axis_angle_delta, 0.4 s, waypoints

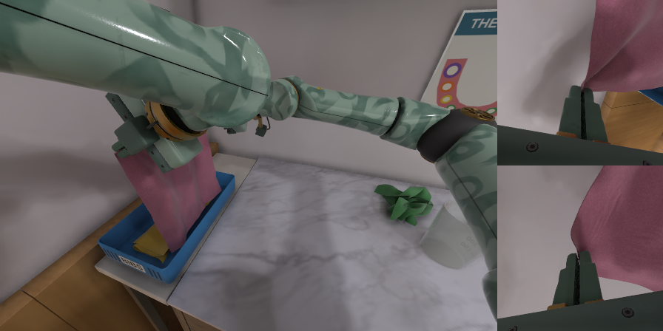R 689 -124 294, 67 70 -24, -65 41 -63, 2. L 540 28 297, 62 61 -49, -35 -35 -87, 2. Base. Head -25 32. Camera 227 -38 425, 77 -36 -53, -42 -91 0

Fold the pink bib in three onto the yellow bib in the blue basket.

right position: 2.4 2.3 -3.4; rotation: 0.02 0.07 -1.00 0.5; gripper: 0.4
left position: 2.4 2.3 -3.4; rotation: -0.69 0.73 -0.01 1.8; gripper: 0.3
